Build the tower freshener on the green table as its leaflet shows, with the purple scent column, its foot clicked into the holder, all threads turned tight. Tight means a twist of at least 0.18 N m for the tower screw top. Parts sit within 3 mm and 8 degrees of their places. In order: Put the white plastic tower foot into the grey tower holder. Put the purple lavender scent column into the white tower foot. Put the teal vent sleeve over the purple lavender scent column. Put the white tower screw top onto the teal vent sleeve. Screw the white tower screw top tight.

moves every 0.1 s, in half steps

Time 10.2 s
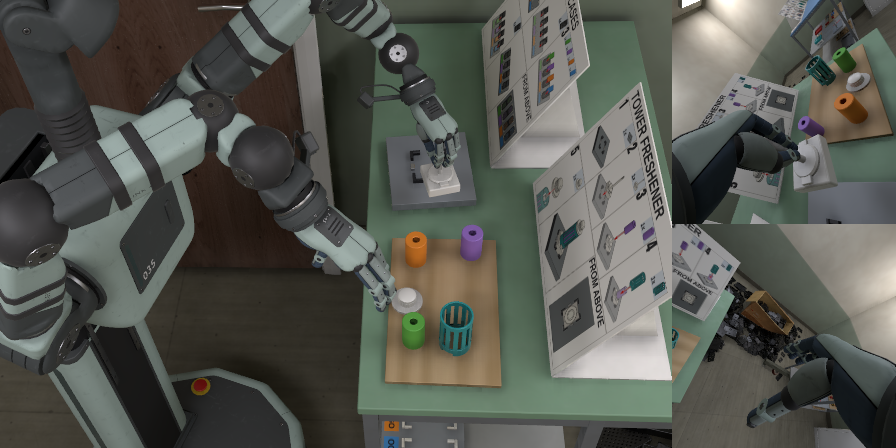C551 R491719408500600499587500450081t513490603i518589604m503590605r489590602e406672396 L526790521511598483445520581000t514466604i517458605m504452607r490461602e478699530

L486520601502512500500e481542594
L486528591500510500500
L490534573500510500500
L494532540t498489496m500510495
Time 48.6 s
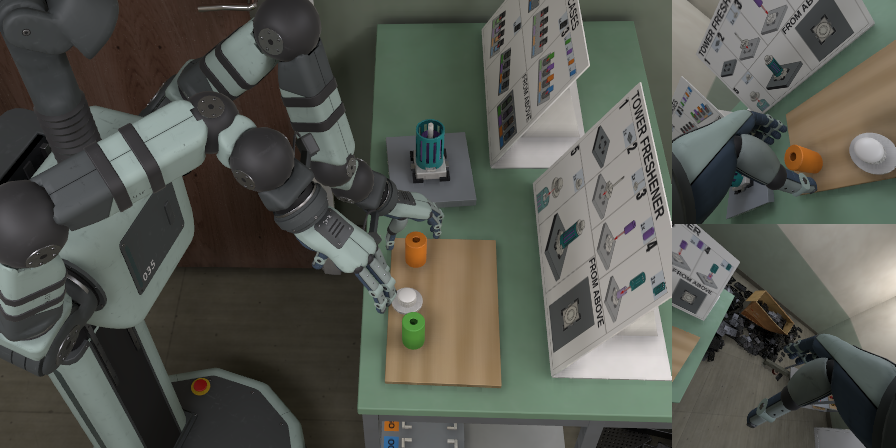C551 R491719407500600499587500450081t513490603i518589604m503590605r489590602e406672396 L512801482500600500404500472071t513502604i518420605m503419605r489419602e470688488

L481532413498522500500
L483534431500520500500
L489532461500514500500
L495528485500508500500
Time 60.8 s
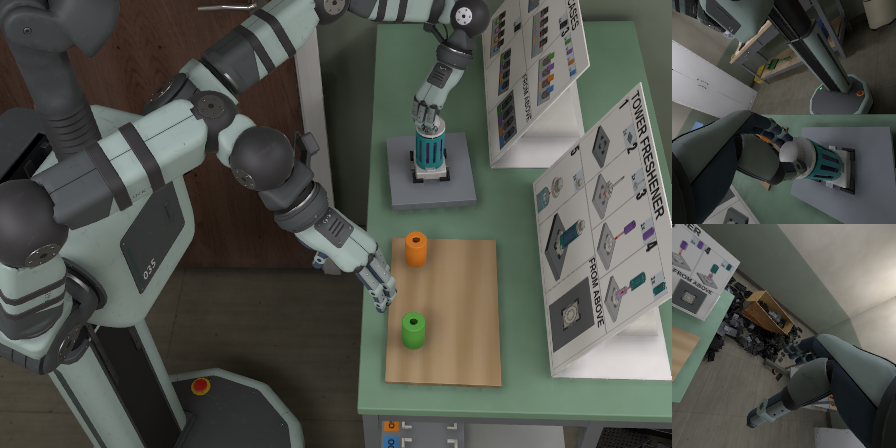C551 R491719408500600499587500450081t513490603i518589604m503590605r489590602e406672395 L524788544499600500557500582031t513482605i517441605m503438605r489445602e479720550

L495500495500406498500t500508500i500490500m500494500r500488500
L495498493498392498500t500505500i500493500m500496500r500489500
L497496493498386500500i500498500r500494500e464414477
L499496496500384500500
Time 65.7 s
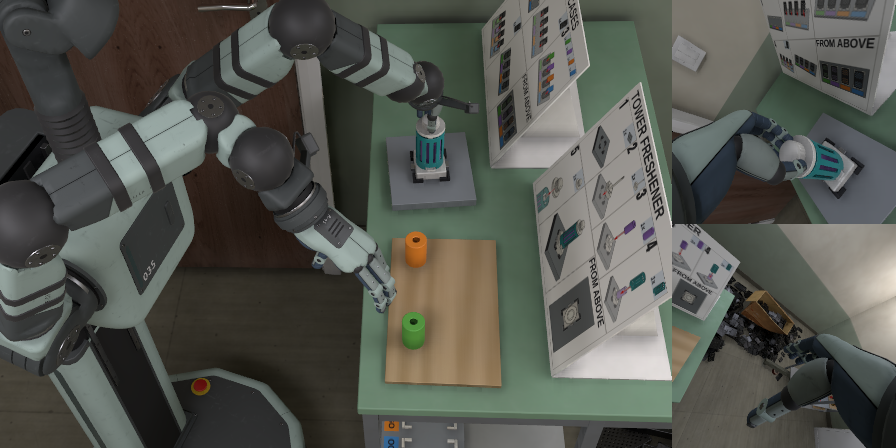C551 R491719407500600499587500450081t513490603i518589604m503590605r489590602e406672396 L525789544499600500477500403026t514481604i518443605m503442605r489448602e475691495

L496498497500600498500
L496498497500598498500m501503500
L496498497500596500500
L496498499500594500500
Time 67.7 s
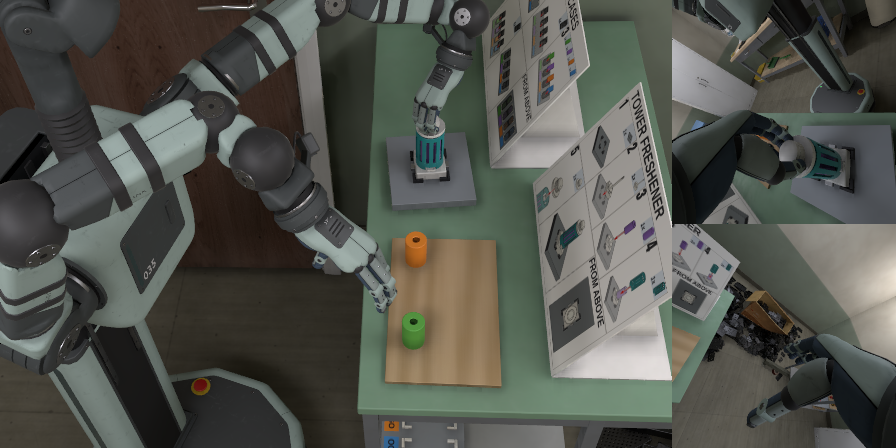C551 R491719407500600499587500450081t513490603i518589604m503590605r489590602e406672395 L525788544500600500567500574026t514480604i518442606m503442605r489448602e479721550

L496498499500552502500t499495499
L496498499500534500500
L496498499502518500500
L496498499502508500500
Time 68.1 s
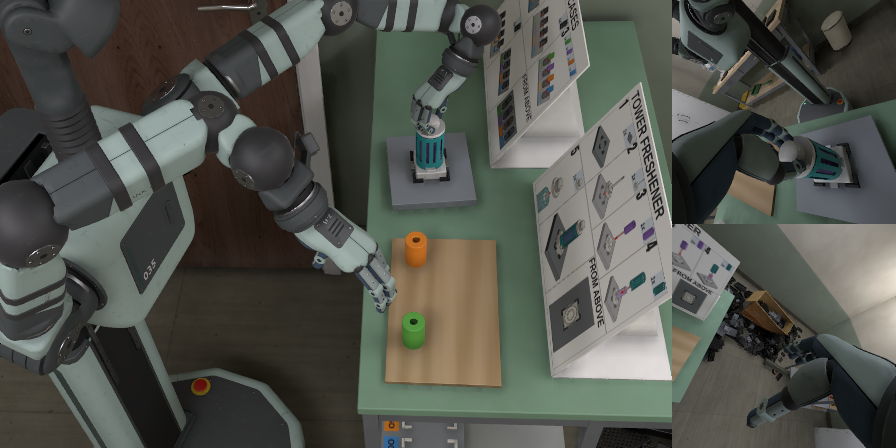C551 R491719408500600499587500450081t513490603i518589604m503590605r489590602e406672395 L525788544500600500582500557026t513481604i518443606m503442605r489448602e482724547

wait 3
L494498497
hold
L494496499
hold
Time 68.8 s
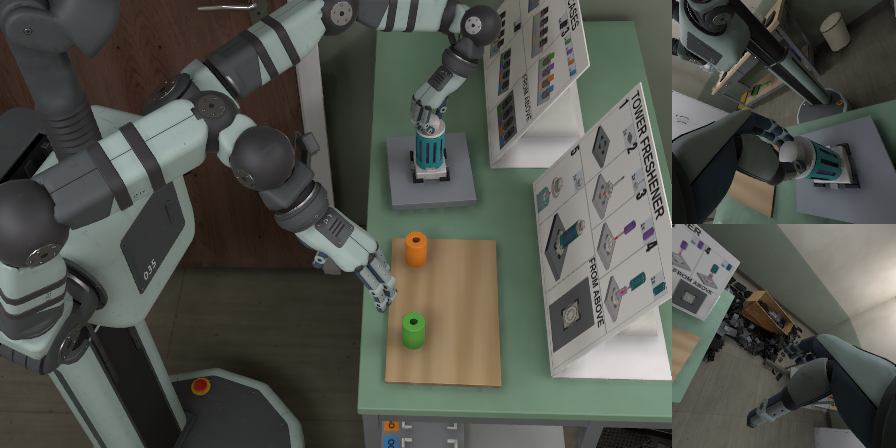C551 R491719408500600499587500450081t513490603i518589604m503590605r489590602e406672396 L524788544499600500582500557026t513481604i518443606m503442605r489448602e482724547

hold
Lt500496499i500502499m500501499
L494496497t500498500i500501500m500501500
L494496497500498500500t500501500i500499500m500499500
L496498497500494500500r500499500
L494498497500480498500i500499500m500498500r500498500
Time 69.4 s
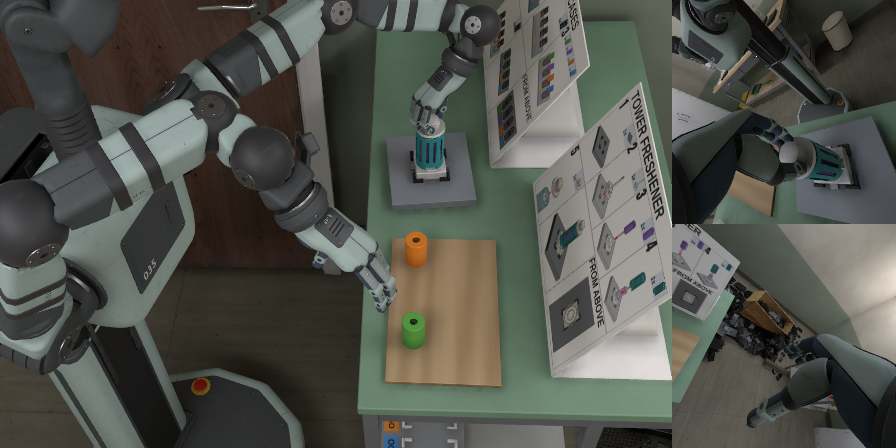C551 R491719408500600499587500450081t513490603i518589604m503590605r489590602e406672395 L524788544499600500582500558028t513483605i518443606m503442605r489448602e482724547

L494498497500464498500t500501500i500498500
L494498497500442500500t500503500i500496500m500497500r500496500
L494498497500424500500t500507500i500491500m500493500r500491500
L495498495498406498500t500506500r500488500
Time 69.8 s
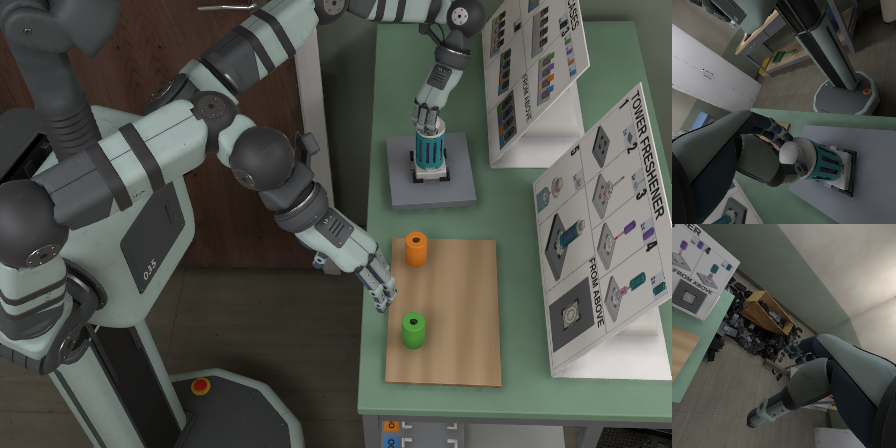C551 R491719408500600499587500450081t513490603i518589604m503590605r489590602e406672395 L524788543499600501551500586035t513486605i518438606m503438605r489443602e478720551

L495498493498394498500t500503500r500490500e477422483
L497496493498388500500
L498496498500384498500t500499500
L498498498500384498500
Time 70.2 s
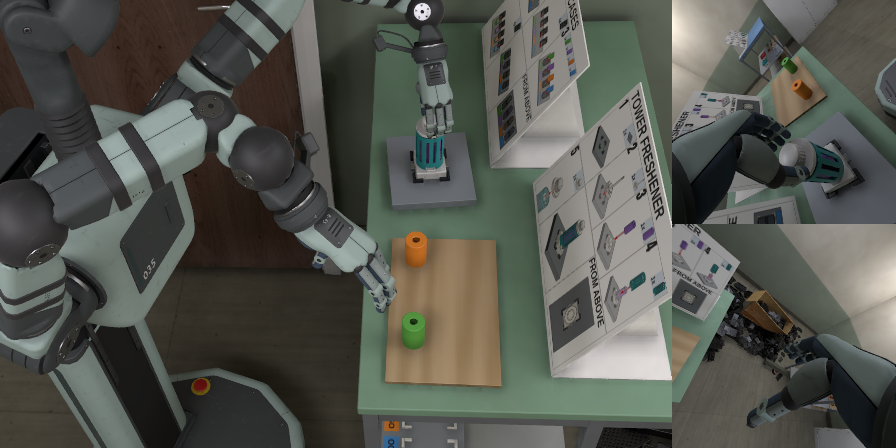C551 R491719407500600499587500450081t513490603i518589604m503590605r489590602e406672395 L524788542499600499470500595043t513489604i518433606m503433605r489433602e472701544

L500498500500386498500
L500498500500386500500
L500498498500386500500
L500498498500386498500
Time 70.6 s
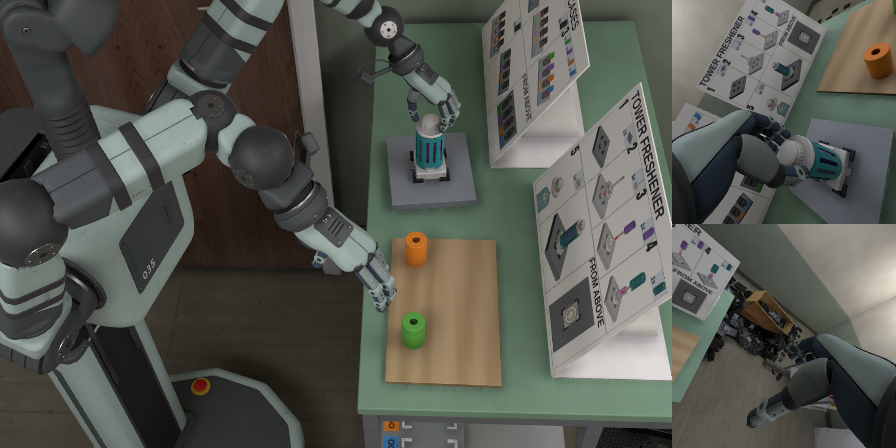C551 R491719408500600499587500450081t513490603i518589604m503590605r489590602e406672396 L524789543499600499408499538043t513488605i518433606m503433605r489433602e466688532

L500498498502388498500
L500498498502392500500
L500498498500398500500
L502500498500400498500
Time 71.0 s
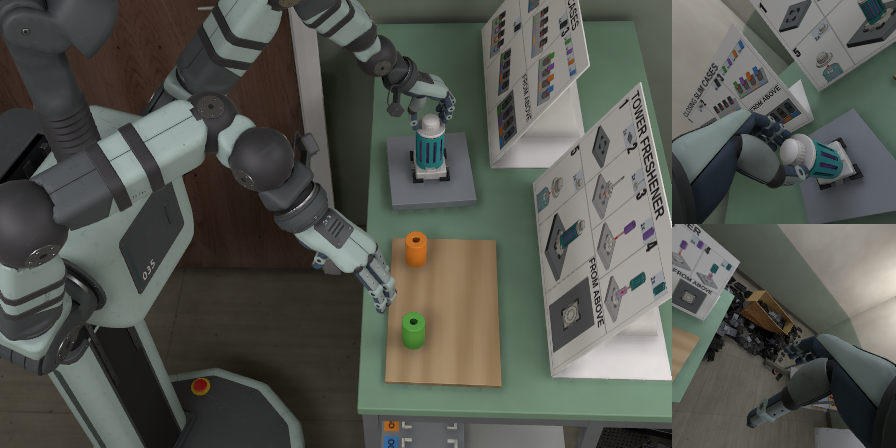C551 R491719407500600499587500450081t513490603i518589604m503590605r489590602e406672396 L524788543499600500409499459043t513488605i518433606m503433605r489433602e468683510

L502500498500398500500
L502500500500394500500
L500498500500388500500
L498498500500384500500
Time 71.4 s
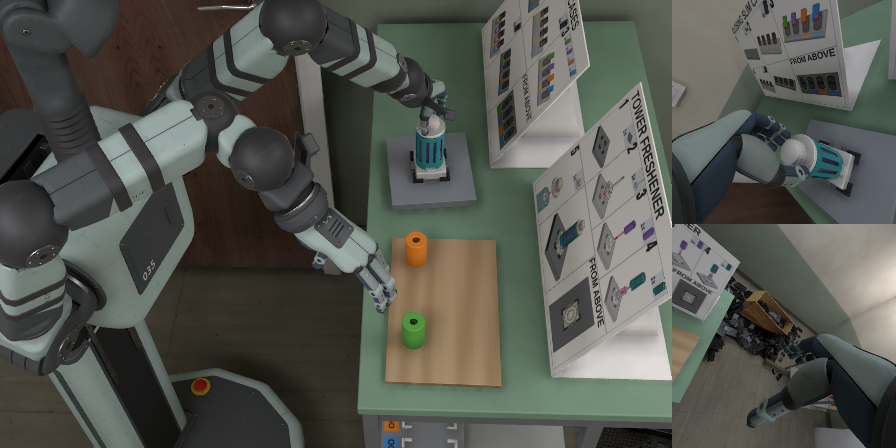C551 R491719407500600499587500450081t513490603i518589604m503590605r489590602e406672396 L525789544500600500456499410043t513488605i518433606m503433605r489433602e473689493

L498500502500384500500
L498502502500386500500
L498500502500386500500
L496498501500394500500
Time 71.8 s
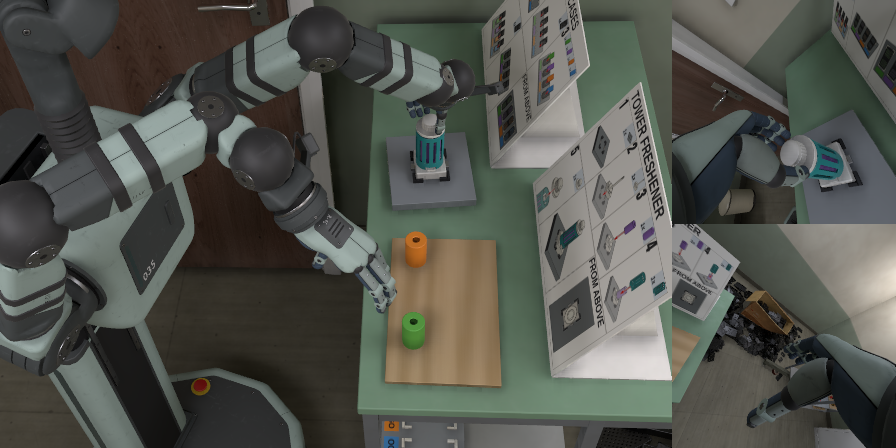C551 R491719407500600499587500450081t513490603i518589604m503590605r489590602e406672396 L525788544501600500550500413043t513488605i518433606m503433605r489433602e482699497

L494498501500406500500
L494500499500424502500
L494498499500444502500
L494498497500466500500
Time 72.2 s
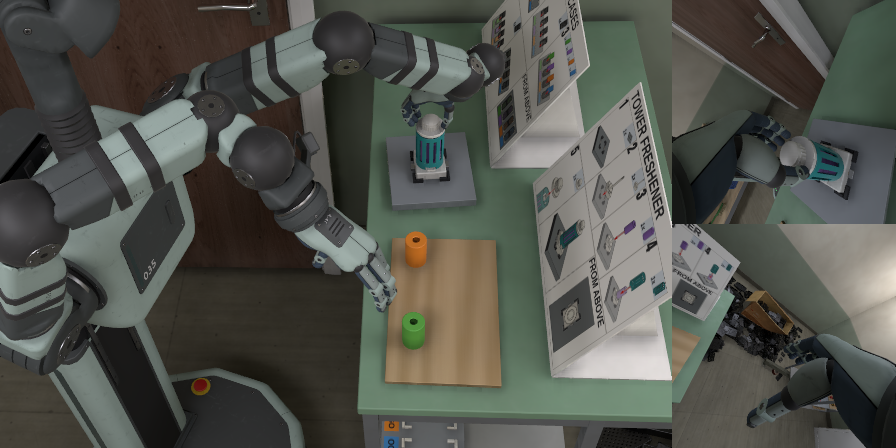C551 R491719408500600499587500450081t513490603i518589604m503590605r489590602e406672396 L525789545500600501590501456043t513488605i518433606m503433605r489433602e488708505

L496498497498486500500
hold
hold
hold
Lt500496500i500504500m500504500r500503500
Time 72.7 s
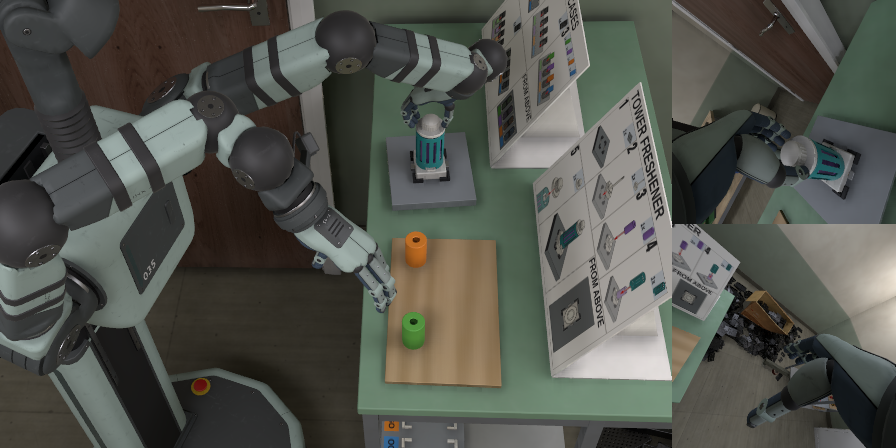C551 R491719408500600499587500450081t513490603i518589604m503590605r489590602e406672396 L524789544500600500592500462043t513488605i518433606m503433605r489433602e489709507

L498500500t500495500i500505500m500505500r500505500
Lt500495500i500505500m500505500
Lt500495500i500506500m500505500r500505500
Lt500496500i500506500m500505500r500505500
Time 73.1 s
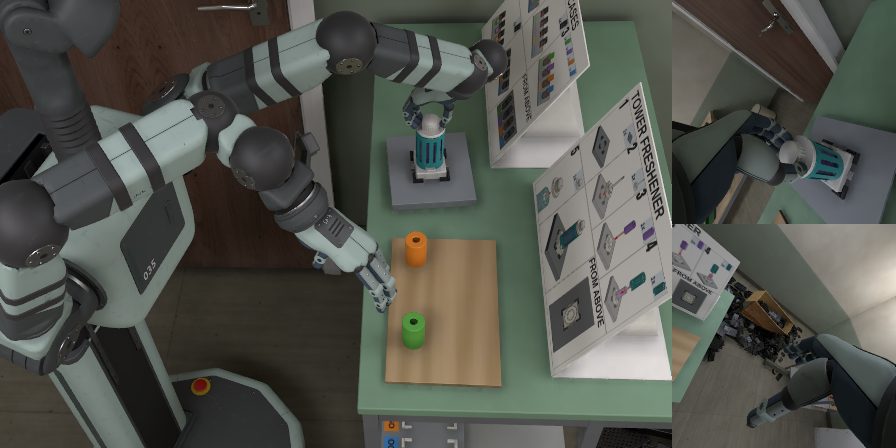C551 R491719408500600499587500450081t513490603i518589604m503590605r489590602e406672396 L525789544500600500592500462033t513484605i518438606m503438605r489438602e489709507

Lt500496500i500506500m500505500r500505500
Lt500501500i500506500m500505500r500505500
L496498499500502498500t500498500i500502500m500501500r500506500
L498498500500512498500t500493499i499503499m500501499
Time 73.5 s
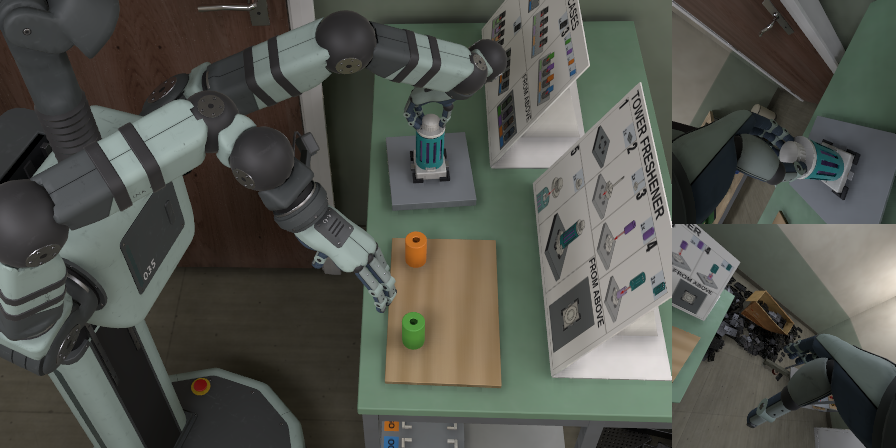C551 R491719408500600499587500450081t513490603i518589604m503590605r489590602e406672396 L525789545500600500592500462028t513483605i518443606m503443606r489444602e489709507

L498498500500524500500t500490498i499503499
L498498498502538500500t500490498i500505499m500503499r500502500
L498498498502550500500t500494499r500502500
L496496497500566500500t499494499
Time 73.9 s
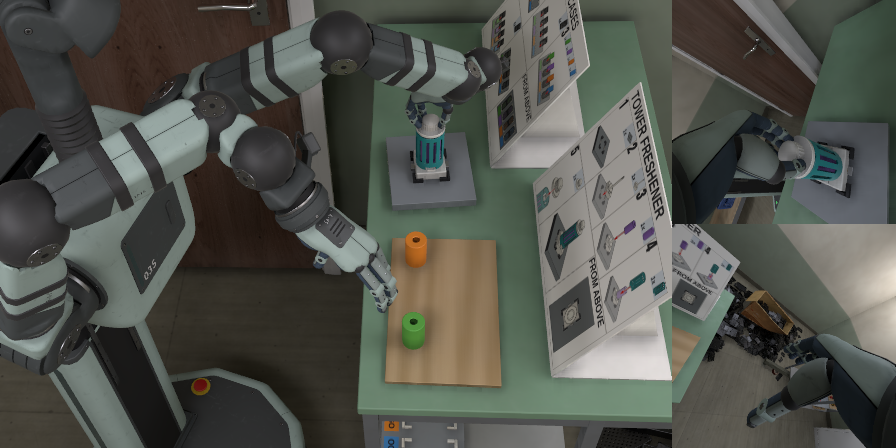C551 R491719408499600499587500450081t513490603i518589604m503590605r489590602e406672396 L525789545500600500578501438025t514480604i518444606m503442605r489448602e486705502

L496496497500578500500
L496498497500590498500t498493498
L496498497500598498500e461458460
L496498497500600500500
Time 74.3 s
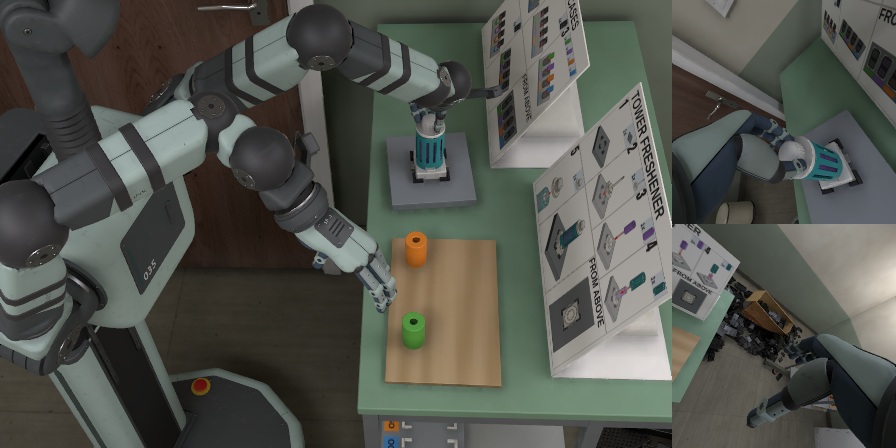C551 R491719408500600499587500450081t513490603i518589604m503590605r489590602e406672396 L525789544500600500523500403024t514480604i518444606m503443605r489449602e479696494

L496498497500602500500i499504499
L496498497500602500500
L494498497500602500500
L494498497500598500500
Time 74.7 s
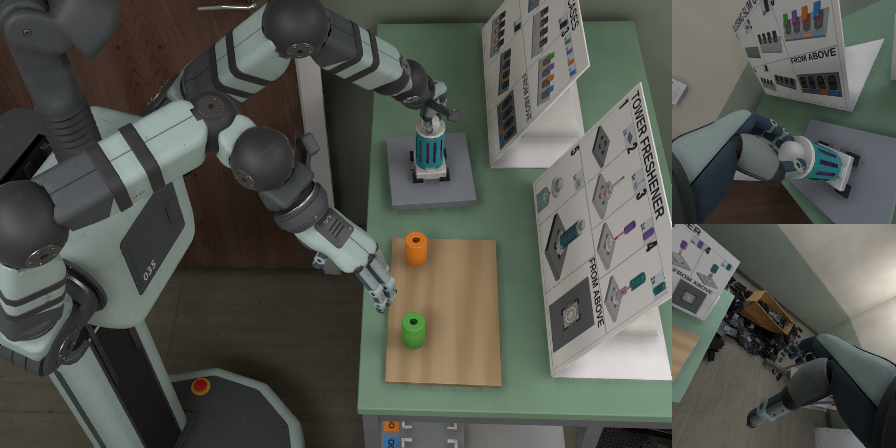C551 R491719407499600499587500450081t513490603i518589604m503590605r489590602e406672396 L525789543500600500449500414024t514480604i518444606m503443605r489449602e472688495

L494498499500594500500
L494498499500594500500t497493499i500505499m501504499
L494498499498594500500
L494498501498594500500
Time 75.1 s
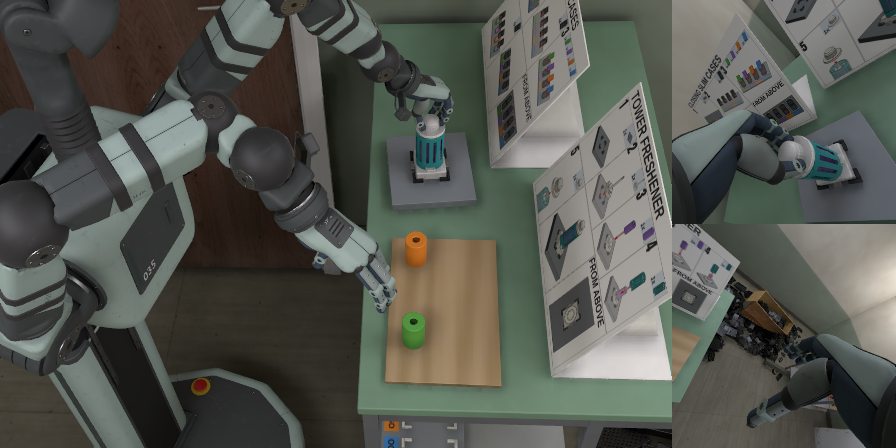C551 R491719408500600499587500450081t513490603i518589604m503590605r489590602e406672396 L525789543499600500409500459024t514480604i518444606m503442605r489449602e468683513

L494498501500596500500
L494498499500598500500
L494498499500602500500
L496498501500604500500
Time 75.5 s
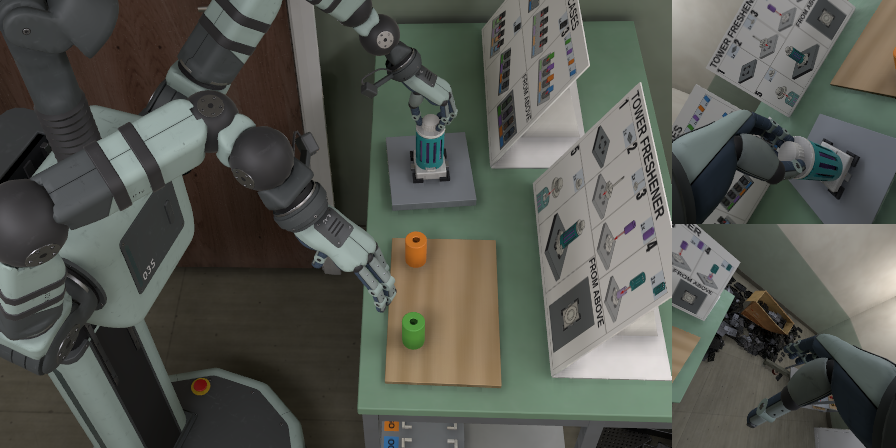C551 R491719408500600499587500450081t513490603i518589604m503590605r489590602e406672396 L525789542499600500404499529024t513480604i518444606m504442606r489449602e466688532

L496498501500604500500
L496498501500602500500
L496498501500602500500
L496498501500602502500
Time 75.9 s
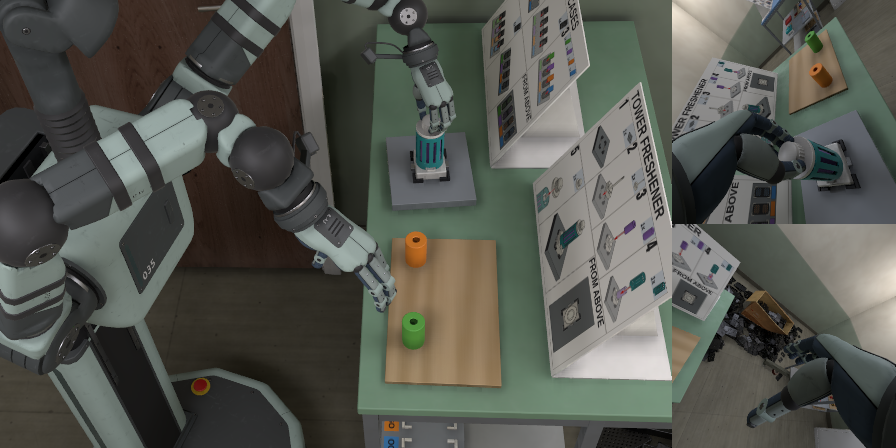C551 R491719408500600499587500450081t513490603i518589604m503590605r489590602e406672396 L524789543500600500461500592024t513481605i518445606m504443605r489449602e471700543

L498498502500602502500
L498498502500602500500
L498498502500600500500
L499498504502592500500
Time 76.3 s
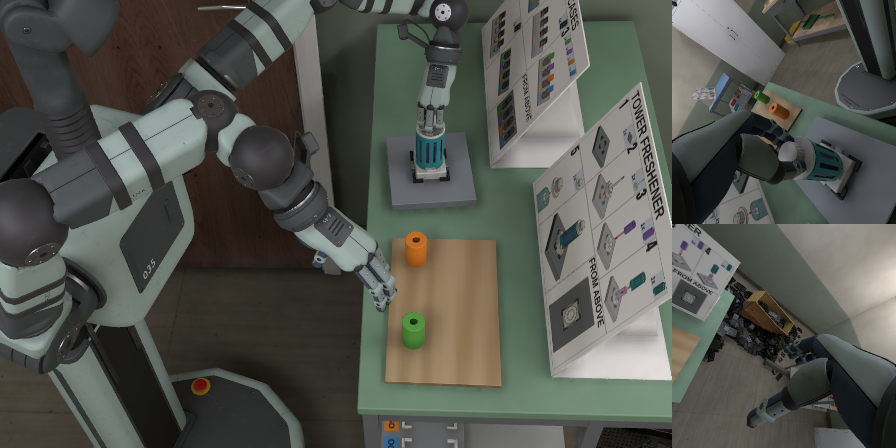C551 R491719408500600499587500450081t513490603i518589604m503590605r489590602e406672395 L524789543500600500536501593024t513481605i518445606m504444605r489449602e477718551

L499496504502582500500
L498496500500566500500
L498498500500552500500
L498498500502534500500
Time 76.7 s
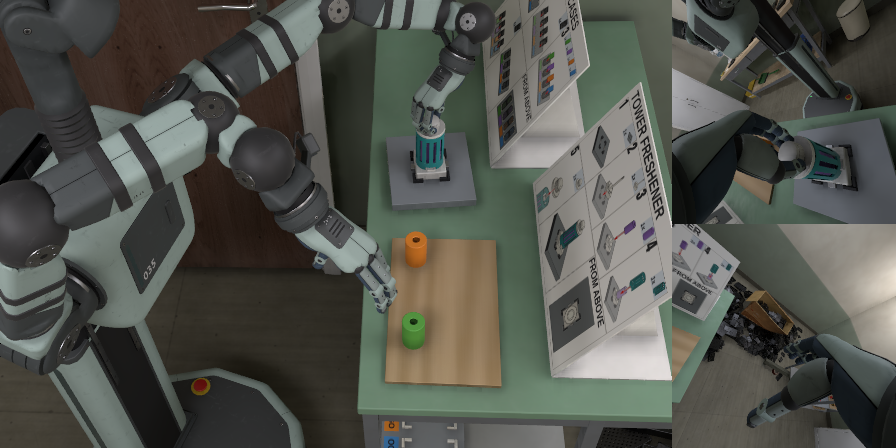C551 R491719407500600499587500450081t513490603i518589604m503590605r489590602e406672395 L524789544500600500577500563024t513480605i518444606m504442606r489449602e481725548

L498496498502518500500e509498485
hold
L496498497500502500500
hold
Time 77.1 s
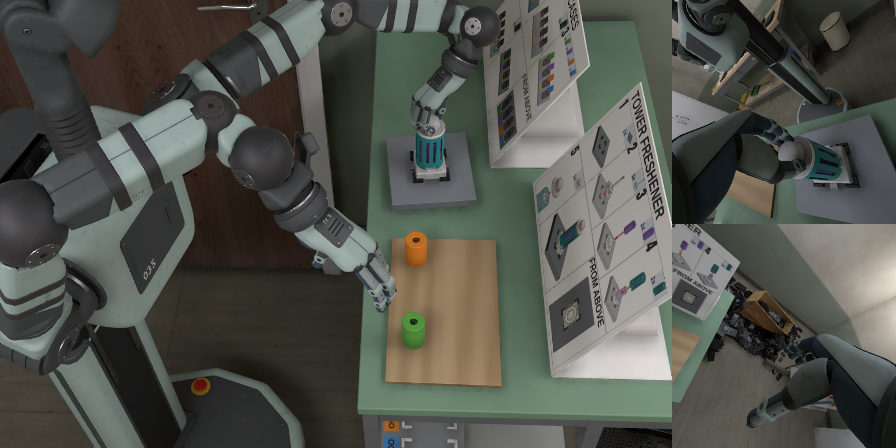C551 R491719408500600499587500450081t513490603i518589604m503590605r489590602e406672396 L524789544500600500583500556024t513480605i518444606m504443606r489449602e482724547

hold
L496496497t499497499i500502499m500502499
L498494498t500501500i500499500m500501500
L498494498500498500500m500499500r500499500
L496496497500494500500m500499500
L494496497500480500500t500501500i500499500m500499500r500498500
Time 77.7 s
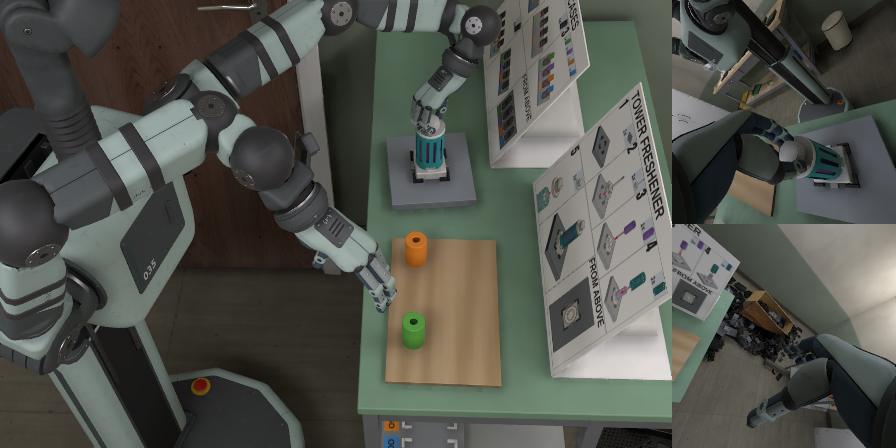C551 R491719408500600499587500450081t513490603i518589604m503590605r489590602e406672396 L525789544499600500582501557027t514481605i518443606m504441606r489449602e482724547

L494498497500464498500t500501500m500499500r500498500
L494498497500442498500t500505500i500495500m500495500r500494500
L494498497500424500500t499508499i499490499m500492499r500489500
L495498495500408500500t499507499r500488500
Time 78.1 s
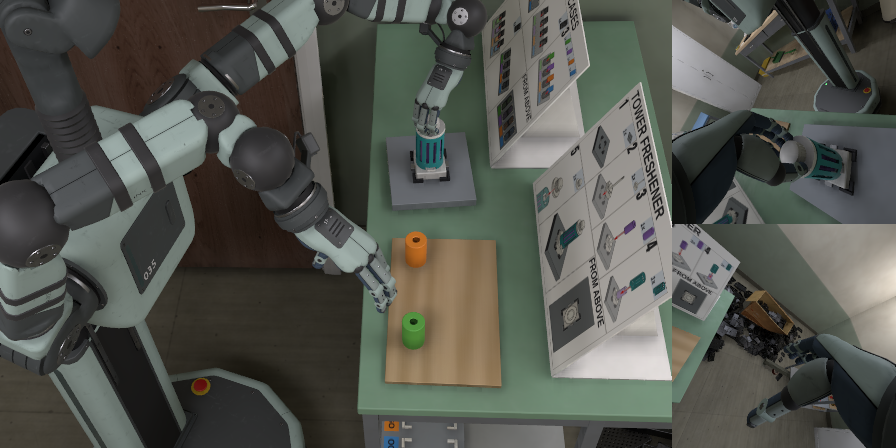C551 R491719408500600499587500450081t513490603i518589604m503590605r489590602e406672396 L525789543500600500558500582033t513484605i518440606m504438606r489445602e478720551

L495498493500398500500t499503500i499495500m500496500r500490500
L497496493500390500500i500499500e476412469
L498496498500386498500i500501500
L498498500500386498500t500499500
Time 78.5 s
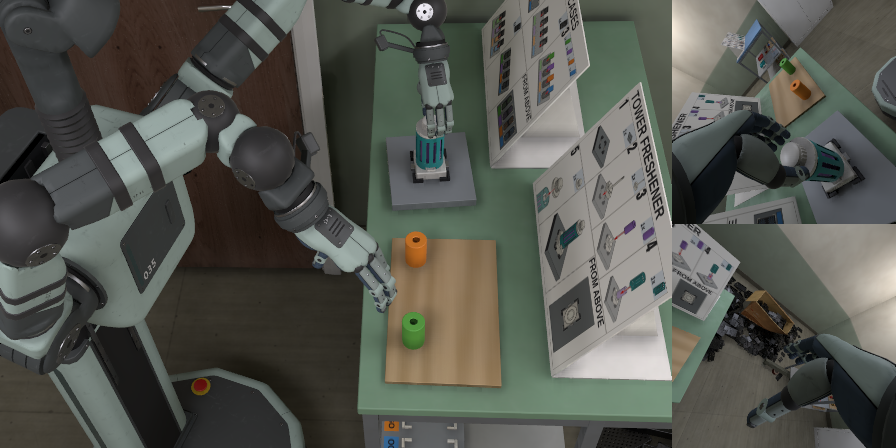C551 R491719407500600499587500450081t513490603i518589604m503590605r489590602e406672395 L525789542499600500472500596044t512489605i518433605m504433606r489433602e472702545

L498498500500386498500
L500498500500386498500
L500500498500386498500
L500500498500386498500
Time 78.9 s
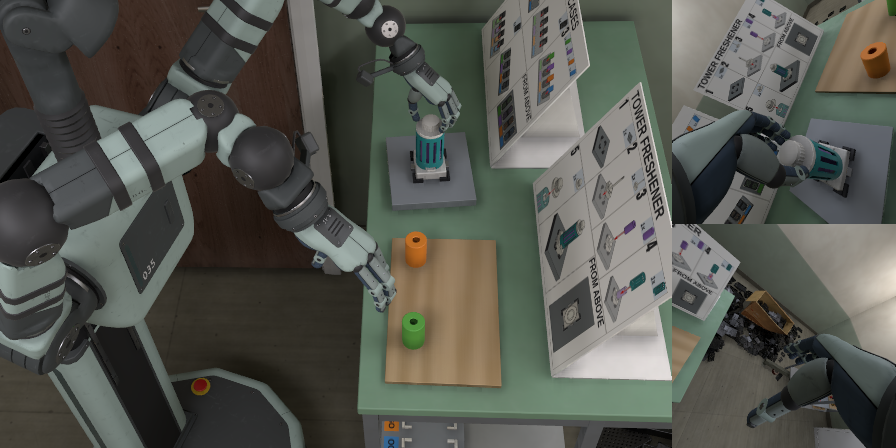C551 R491719408500600499587500450081t513490603i518589604m503590605r489590602e406672396 L524789543499600499414500550043t512488604i517433605m504433606r489433602e466688533

L500498498500386500500
L500498498500392500500
L500498498502398498500
L502498498500400500500
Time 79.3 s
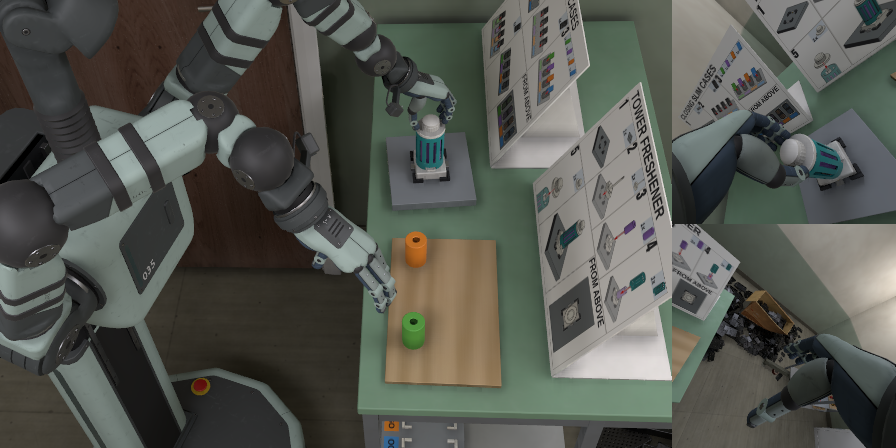C551 R491719407500600499587500450081t513490603i518589604m503590605r489590602e406672396 L525789543500600500408500461043t512488604i517433605m504433606r489433602e468683512

L502498498500398500500
L500500500500394500500
L500500500500388500500
L500500500500386500500
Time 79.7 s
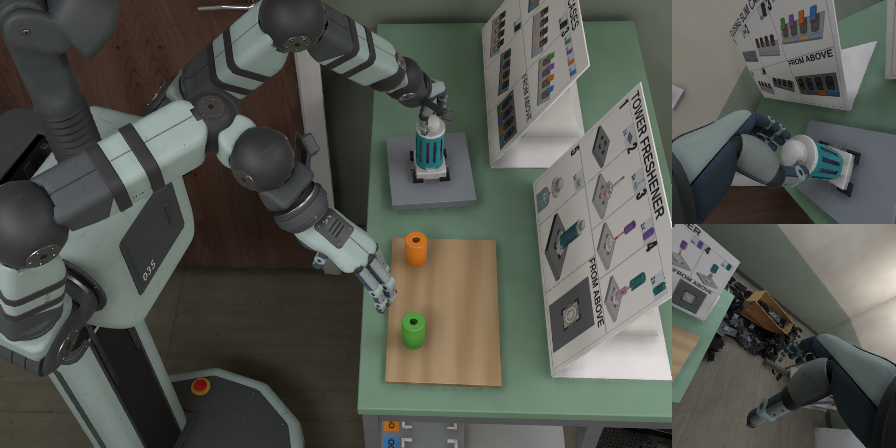C551 R491719407500600499587500450081t513490603i518589604m503590605r489590602e406672396 L525789544500600499463500407043t512488604i517433605m504433606r489433602e473689494

L498500500500384500500
L498500502500384500500
L498500502500386500500
L496500501500392500500
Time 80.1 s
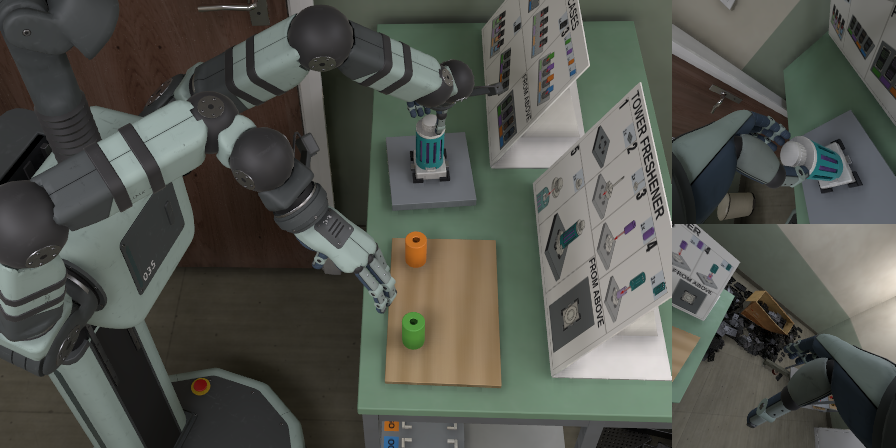C551 R491719407500600499587500450081t513490603i518589604m503590605r489590602e406672396 L525789544501600500548500412043t512488604i517433605m504433606r489433602e482699497

L494498499500406502500
L494498499498422502500
L494498499498442500500
L494498499500464500500
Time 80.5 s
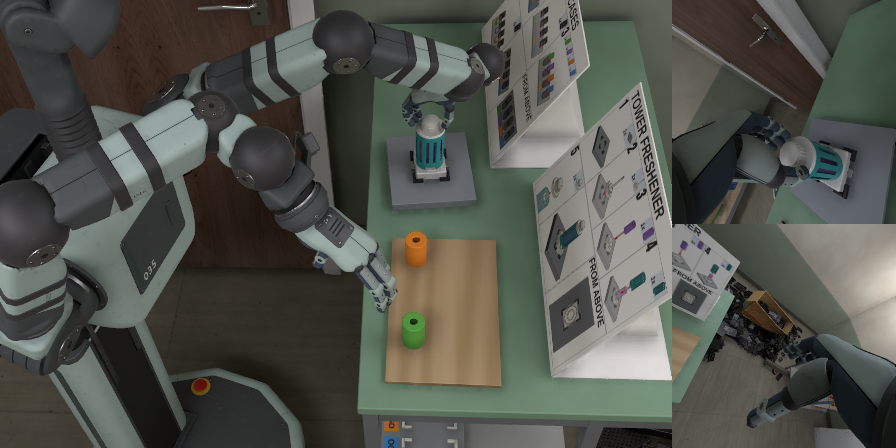C551 R491719408500600499587500450081t513490603i518589604m503590605r489590602e406672396 L525789545500600500589500455043t512488604i517433605m504433606r489433602e488708506

L496498497500484500500
hold
hold
hold
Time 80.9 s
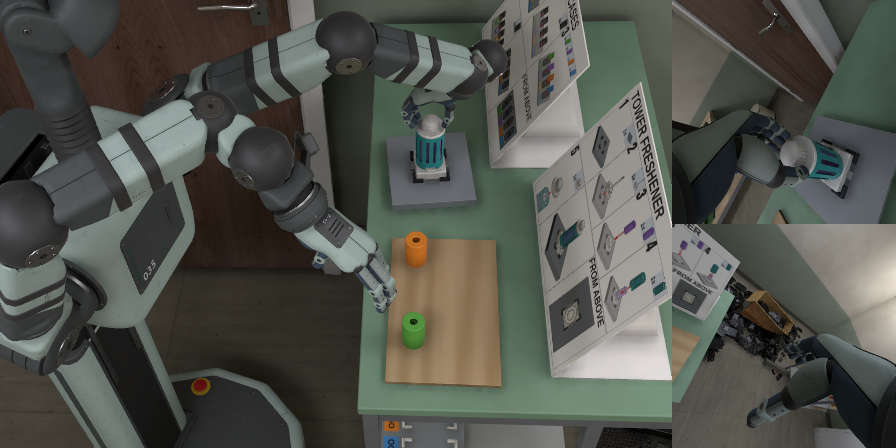C551 R491719407500600499587500450081t513490603i518589604m503590605r489590602e406672396 L525789544500600500592500462043t512488604i517433605m504433606r489433602e489709507

L496500501t500497500i500503500m500504500r500503500
Lt500495500i500505500m500506500r500505500
hold
Lt500496500i500505500m500506500r500505500
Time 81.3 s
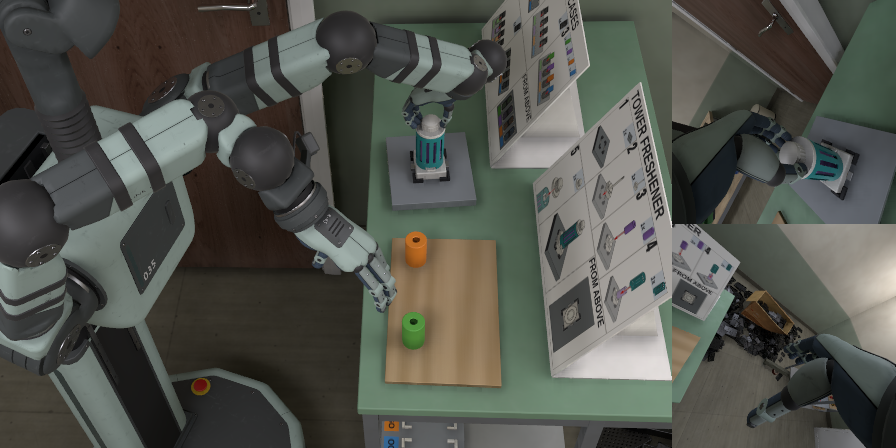C551 R491719408500600499587500450081t513490603i518589604m503590605r489590602e406672396 L525789545500600500592500461034t513484604i517438605m504438606r489437602e489709507

Lt500496500i500505500m500506500r500505500
Lt500496500i500505500m500506500r500505500
Lt500499500i500505500m500506500r500505500
L496498499500502500500t500501500i500505500m500501499r500505500
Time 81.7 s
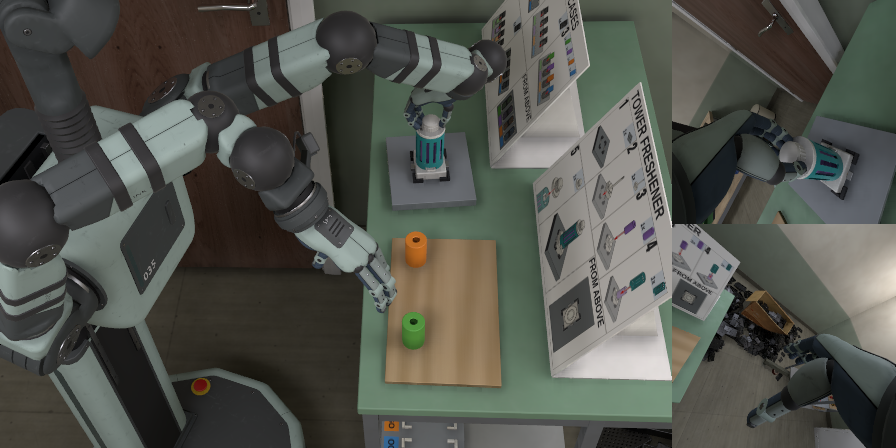C551 R491719408500600499587500450081t513490603i518589604m503590605r489590602e406672396 L525789545500600500592500461027t513483605i517443605m504443606r489443602e489709507

L496498499500512500500i500505500r500505500
L498498498500524500500t500494499i500501500m500502499r500506500
L498498498500538500500t500489498i500502499m500504499
L498498498500552500500t500490499
